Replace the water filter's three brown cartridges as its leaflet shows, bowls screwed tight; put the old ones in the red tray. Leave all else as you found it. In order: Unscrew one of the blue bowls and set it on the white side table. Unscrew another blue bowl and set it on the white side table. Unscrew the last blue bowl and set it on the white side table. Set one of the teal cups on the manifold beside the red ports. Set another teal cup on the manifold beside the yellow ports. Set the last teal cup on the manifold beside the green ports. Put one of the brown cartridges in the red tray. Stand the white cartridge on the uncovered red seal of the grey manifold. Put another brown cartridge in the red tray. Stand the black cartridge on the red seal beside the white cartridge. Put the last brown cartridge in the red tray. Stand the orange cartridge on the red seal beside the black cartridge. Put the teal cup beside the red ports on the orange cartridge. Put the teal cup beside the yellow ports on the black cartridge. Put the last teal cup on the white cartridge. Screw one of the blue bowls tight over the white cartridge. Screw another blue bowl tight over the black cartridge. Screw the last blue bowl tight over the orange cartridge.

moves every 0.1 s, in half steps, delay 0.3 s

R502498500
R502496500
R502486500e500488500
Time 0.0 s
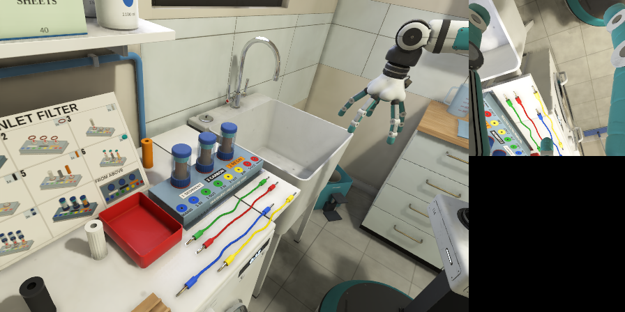C535 R618579435500600500463500407158t500410647i585472647m553573647r447573647l415472647e705508383

R502474500e500474500
R502462502e500462500
R502454502e500458500
R502446500e500456500
R502448500e500456500
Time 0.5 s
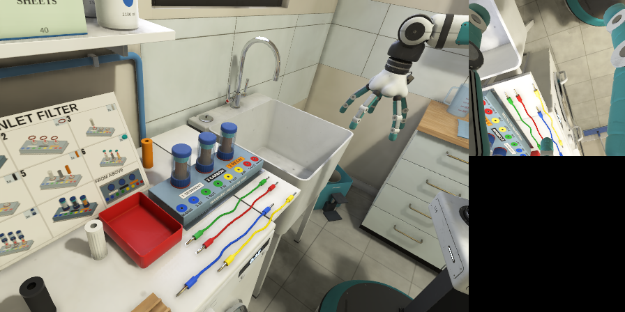C535 R618575435500600500463500407158t500410647i585472647m553573647r447573647l415472647e705506383

R502454500e500456500
R502458500e500458500
R502458500e500458500
R502458500e500458500
R502456502e500458500
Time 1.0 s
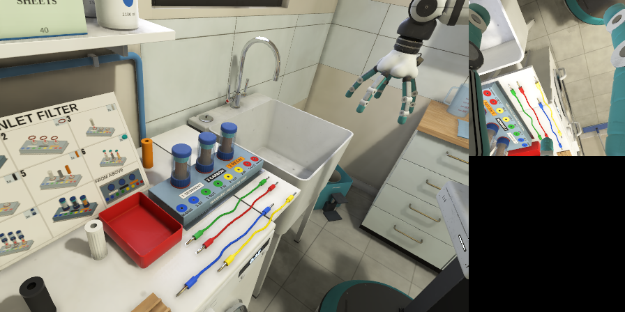C535 R618563435500600500463500407158t500410647i585472647m553573647r447573647l415472647e705494383

R502458502e500458500
R502458500e500458500
R502458500e500458500
R502458500e500458500
R502460502e500458500
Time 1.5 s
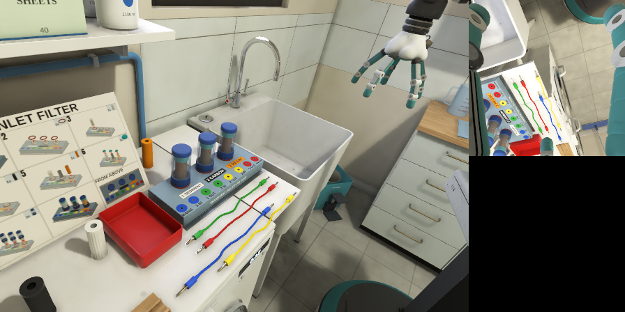C535 R618550435500600500463500407158t500410647i585472647m553573647r447573647l415472647e705483383

R502460500e500458500
R502464500e500458500
R502472500e500462500
Re500478500
hold
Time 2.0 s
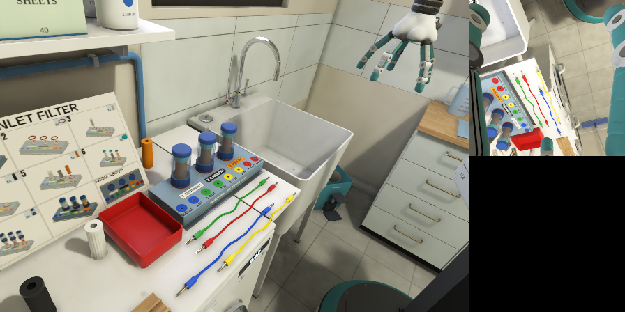C535 R618540435500600500463500407158t500410647i585472647m553573647r447573647l415472647e705472383

R502498502
hold
hold
hold
B503502500
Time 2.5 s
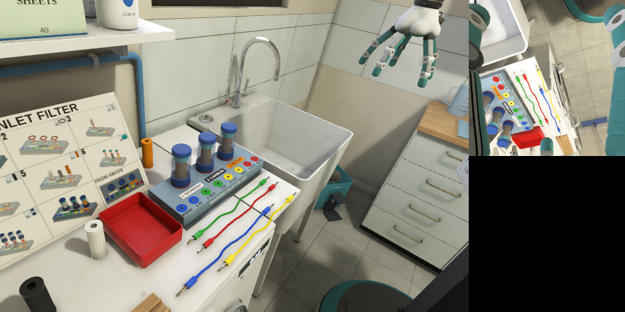C535 R618537435500600500463500407158t500410647i585472647m553573647r447573647l415472647e705467383

B510508500
R500498500 B519515500
B527522500
B535527500
B542532500
B547536500
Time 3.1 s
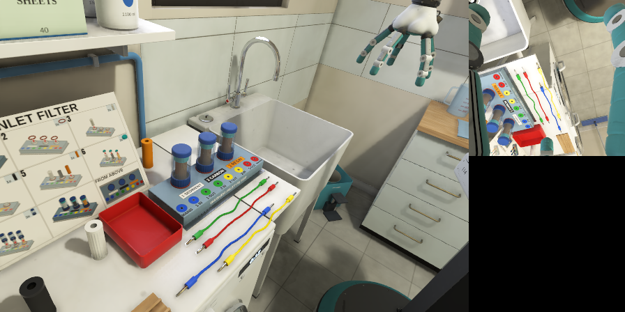C535 R615537434500600500463500407158t500410647i585472647m553573647r447573647l415472647e700467381

B550540500
B552541500
B553542500
B552541500
B550539500
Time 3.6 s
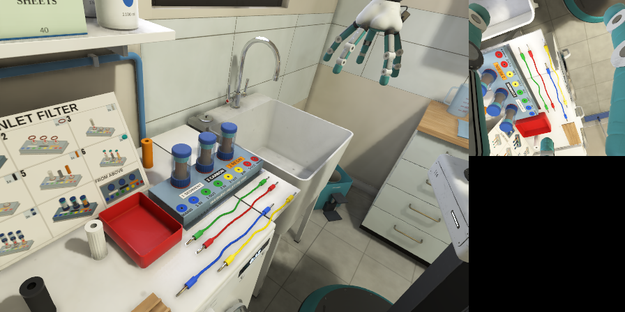C535 R586537426500600500463500407158t500410647i585472647m553573647r447573647l415472647e673467373

B546535500
B540531500
B533526500
B525520500
B517513500
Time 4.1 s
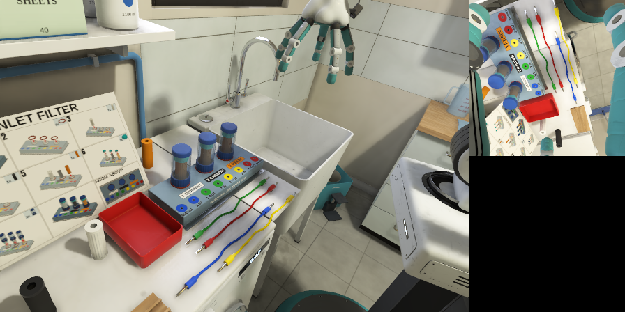C535 R552537415500600500463500407158t500410647i585472647m553573647r447573647l415472647e640467363

B508506500
hold
hold
hold
hold
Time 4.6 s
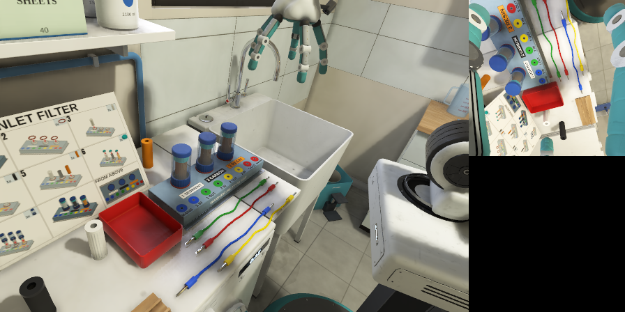C535 R538537411500600500463500407158t500410647i585472647m553573647r447573647l415472647e625467359

hold
hold
hold
R501504506500516500500t500501500i499500500l501500500
R496512511500532500500t500504500i496501500m498497500r502497500l504501500
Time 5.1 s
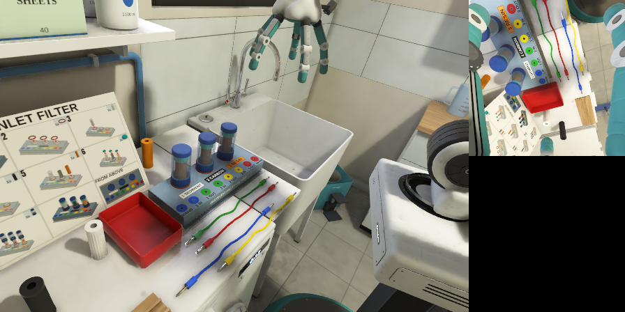C535 R538537411500600500463500407158t500410647i585472647m553573647r447573647l415472647e625467359

R493520517500540500500t500507500i493502500m496494500r504494500l507502500
R490524520500540500500t500509500i491503500m494492500r506492500l509503500
R489530524500540500500t500510500i490503500m494491500r506491500l510503500
R486534528500538500500t500509500i490503500m494491500r506491500l510503500
R486538530500538500500t500507500i490503500m494491500r506491500l510503500
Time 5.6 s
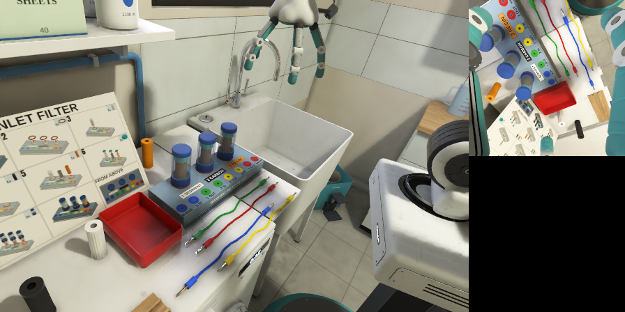C535 R537540413500600500446500416155t500414647i581473647m551570647r449569647l419473647e623467360

R486536530502540502500t500505500i490504500m493491500r507491500l510504500
R486536530502540502500t500505500i490504500m493491500r507491500l510504500
R486536530500538500500t500506500i490504500m493491500r507491500l510504500
R486536530500538500500t500508500i490503500m494491500r506491500l510503500
R486536528500538500500t500508500i489503500m493491500r507491500l511503500
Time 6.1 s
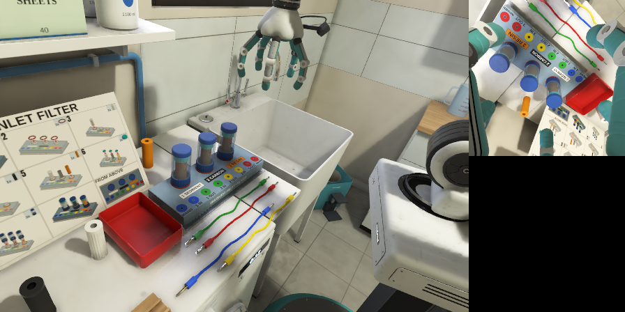C535 R533548419501600500422500438127t500427647i567478647m542557647r458557647l433478647e616467365

R486534528502540500500t500509500i489503500m493491500r507491500l511503500
R486534530502540500500t500509500i495501500m497496500r503496500l505502500
R486536530500538502500t500509500i495502500m497496500r503496500l505502500
R486536528500538502500t500509500
R486536528500538500500t500505500
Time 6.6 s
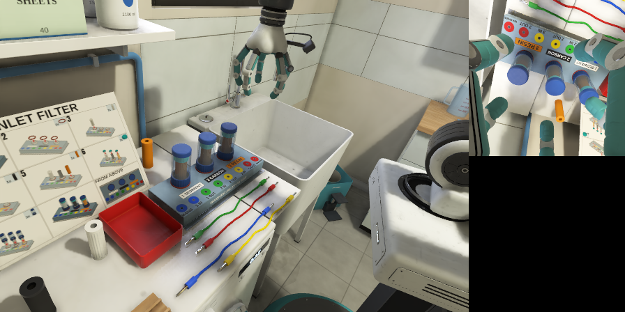C535 R528559428501600500404501474094t500439647i550483647m531542647r469542647l450483647e608469371

R486536528500538500500t500501499i498501499l502501499
R486536530502540500500t500502500i499500500l501500500
R486534528502540500500
R486534528500538502500
R486536528500538502500t500501500
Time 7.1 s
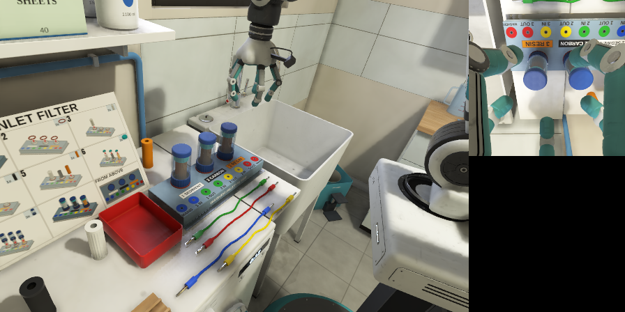C535 R524568435501600500400501506081t500450647i546485647m528539647r472539647l454485647e600472378

R486536528502540500500
R486536528502540500500
R486534528500538500500
R488534528500538500500
R489532526500538502500
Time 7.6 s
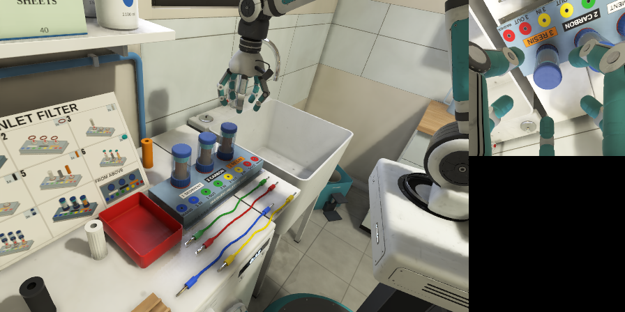C535 R519579443500600500411500545080t500452647i545485647m528539647r472539647l455485647e592476385

R489528522502538502500
R493520517502540500500
R496514509500536500500
R499506506500522500500
R500500502
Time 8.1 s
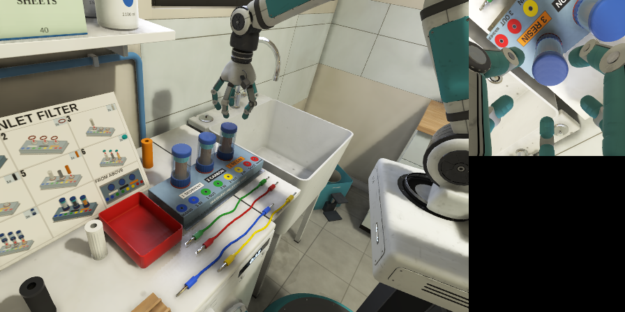C535 R515588451500600500433500574080t500452647i545485647m528539647r472539647l455485647e586481392

hold
R502498498
hold
hold
R504496499
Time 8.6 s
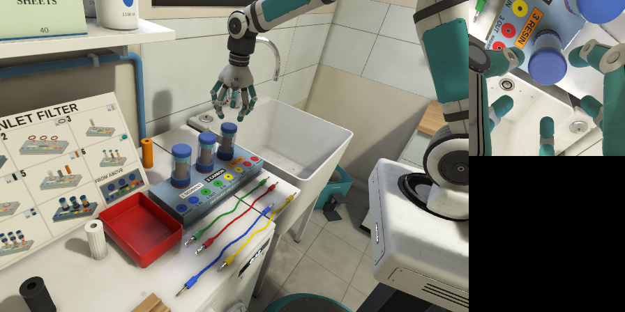C535 R514591452500600500447500585080t500452647i545485647m528539647r472539647l455485647e584483393

hold
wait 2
R502516500t500502500i498501500m499498500r501498500l502501500
R502534500i499501500m499499500r501499500l501501500
R500552500t500510498i487504497m492489497r508489497l513504497
R500560498t500502500i498501500m499498500r501498500l502501500
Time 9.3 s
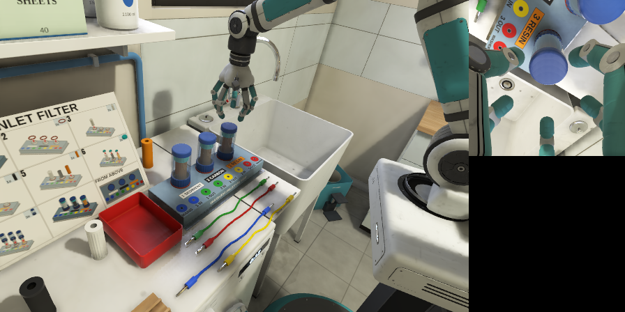C535 R515590452500600500446500584080t500452647i545485647m528539647r472539647l455485647e585483393

R500554498t500504499i495501499m497496499r503496499l505501499
R502538498500508502500t500499501i503499501m502502501r498502501l497499501
R502516498500544502500
R502504498500580500500
R502498500500564500500
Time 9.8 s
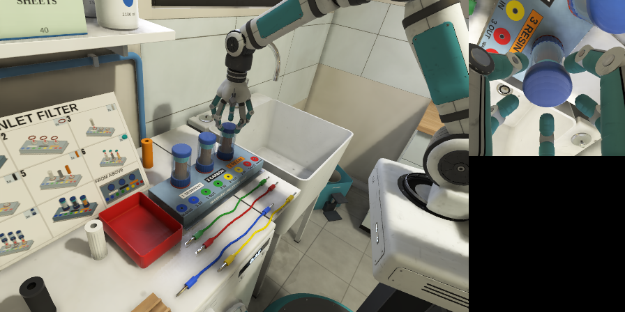C535 R514602452501600500446500584067t500457646i539487646m524533646r476533646l461488646e580487396

R502498500500526500500
hold
Rt500502500i499500500m499499500r501499500l501500500
Rt500506500i495502500m497496500r503496500l505502500
Rt500509500i492503500m495493500r505493500l508503500
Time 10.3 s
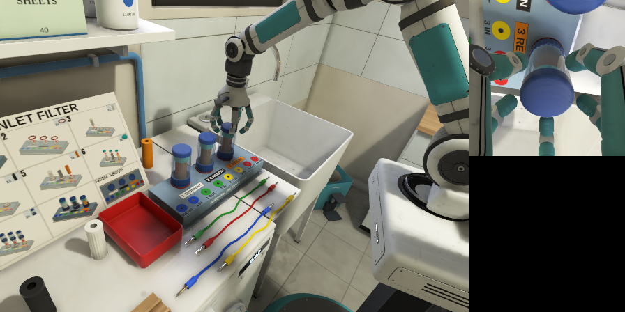C535 R514606452500600500486500599069t500457647i541487647m525534647r475534647l459487647e580488397

Ri490503500m493491500r507491500l510503500
Rt500506500i495502500m497496500r503496500l505501500
Rt500501500i495502500m497496500r503496500l505502500
Rt500512495i485505494m491488494r509488494l514505494
Rt500523489i470509484m482475484r518475484l529509484
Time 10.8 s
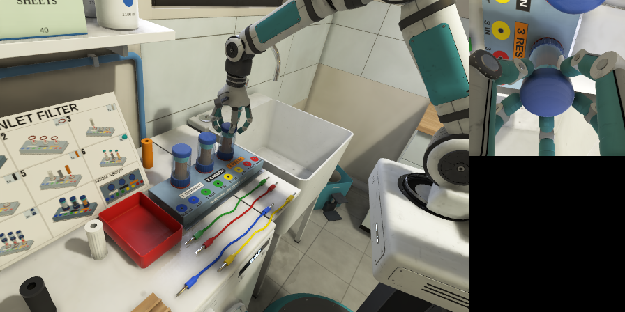C535 R514606452500600500486500599054t500465647i534489647m521528647r479528647l466489647e580488397

Rt500529484i463511476m477469476r522469476l536511477
Rt500527486i465510478m479470478r521471478l534511479
Ri464510478m479470478
Rt500528485i463510477m478469477r522470477l535511478
Rm478468476r523470477l536511477
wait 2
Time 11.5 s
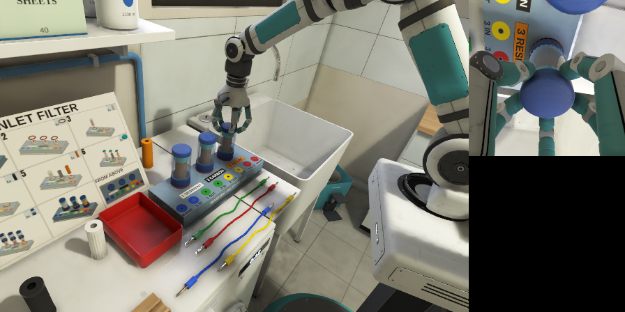C535 R514606452500600499485501599048t500468646i531491646m519526646r482525646l470490646e580488397

R502494500
R502492500
hold
R502492500502500500500
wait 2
R502492500500458500500i462509477
R502492500500414500500
R502492500500398500500
R502492500502396500500
R502492500502396500500
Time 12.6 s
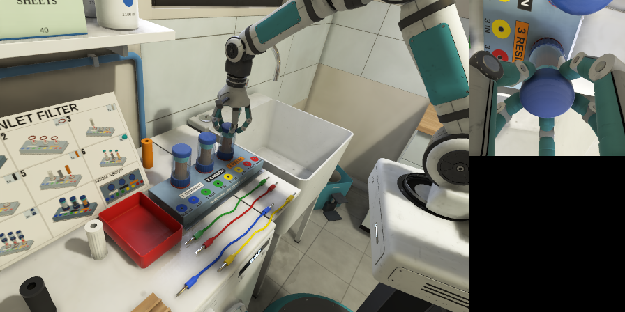C535 R514606452500600500474500597047t500468646i531491646m519526646r482525646l470490646e580487397

R502492500500396500500
R502492500500396500500i462508477l535512478
R502492498500396500500
R502492498500396500500
R502492500500396502500
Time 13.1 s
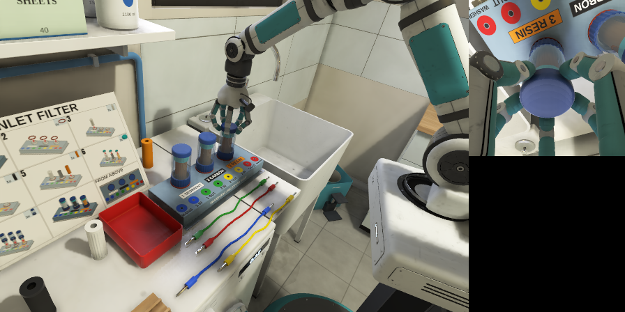C535 R514606452500600500410500543048t500468646i531491646m519526646r482525646l470490646e580488397

R504492501500396502500
R504492501502396502500
R504492501502396502500
R504492501500396502500
R504492501500396500500t500518492i475505488m486478488r515480488l523507489
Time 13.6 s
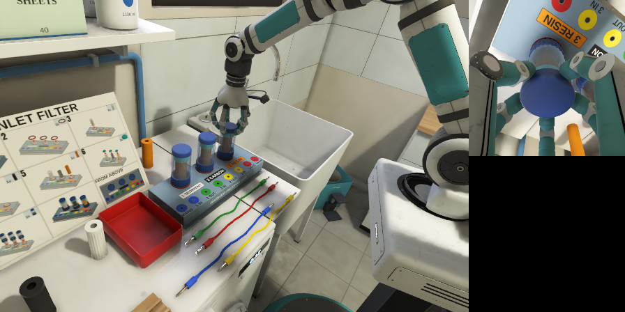C535 R514606452500600499418500443048t500468646i531491646m519526646r482525646l470491646e580488397

R504492501500396500500t500503499i495501499m497496499r503496499l504501499
R504492501500396502500t500499500i501500500m501500500r501500500l500500501
R504494501498396502500r500500499l500500499
R504494501500406500500t500499499m500499499l500500499
R502496500500442500500t500499500i500499500m500499499r501500499l500500499
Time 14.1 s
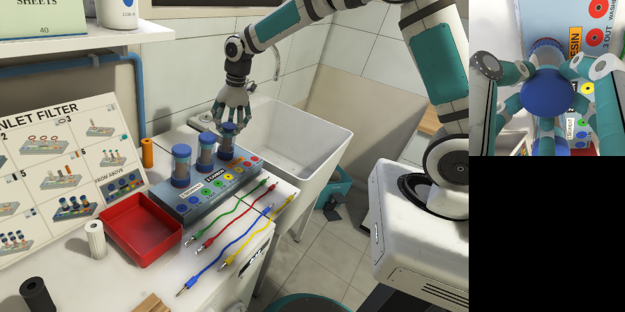C535 R514605452501600500500500400049t500467646i532491646m519527647r481526646l469491646e580487397

Rt500496500i503498500m502502499r500502499l498499499
Rt500492500i508496500m505506499r496506499l493497499
R504500499500500500500t500493500m506507499r495508499l492497500
R504500499m504505500r496506500
R502498498500510500500i502499500r498502501l497499501
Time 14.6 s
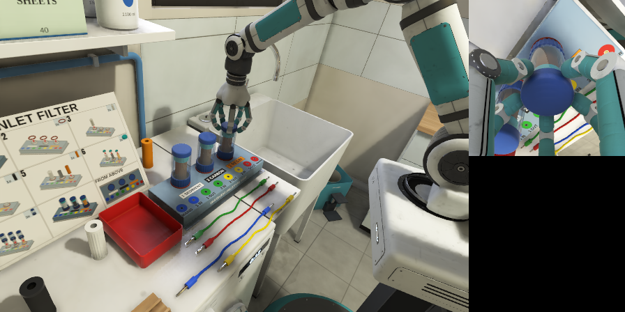C535 R514605452500600500560500420055t500465646i534490646m521529647r479529647l467490646e580487397

R502498500500548500500m500500501
R502498498500586500500
R502500498500604500500
R502498498500608500500
R502498500500608500500
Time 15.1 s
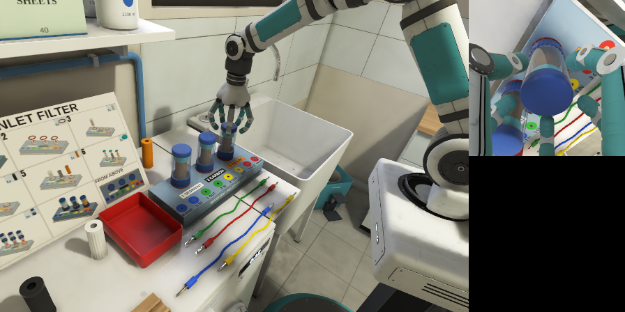C535 R514605452500600500547500412070t500458646i541487646m526535646r474535647l459487647e580487397

R502498500500606500500
R502498500500606500500
R502498498500608500500
R502498498500608500500
R502498498500606500500
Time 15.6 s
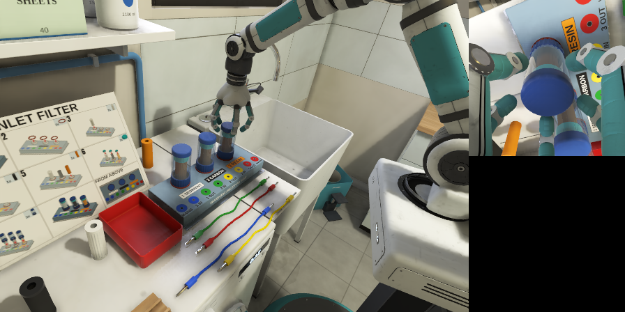C535 R514605452500600500453500411070t500458646i541487646m525535647r474535647l459487647e580487397

R502498500500606500500
R502498500500608500500
R502498500500608500500
R502498498500606500500
R502498498500606500500
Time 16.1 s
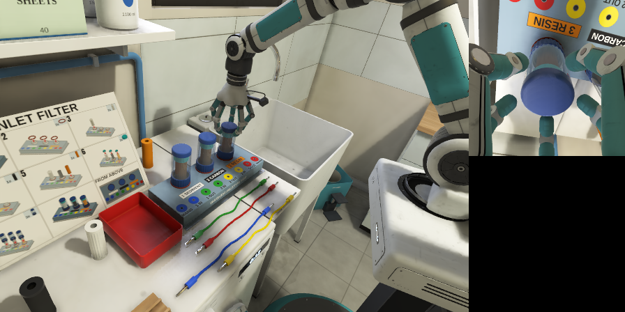C535 R514605452500600500400500490070t500458646i541487646m525535647r474535647l459487647e580487397

R502498500500608500500
R500498500500608500500
R502500500500606500500
R502500498500606500500
R502498498500608500500
